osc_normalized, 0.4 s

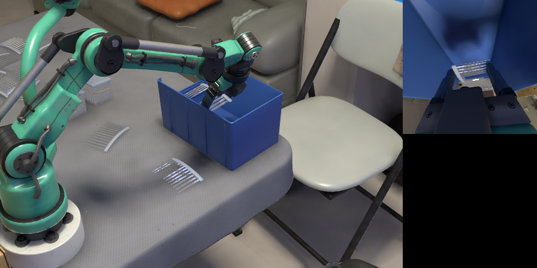R 290 326 89, -34 34 -87, -68 -73 -2, 59. Camera 362 -712 783, -8 79 -60, 100 8 -3

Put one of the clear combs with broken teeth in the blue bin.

[-0.018, 0.019, -0.348, -0.025, 0.010, -0.018, -0.40]
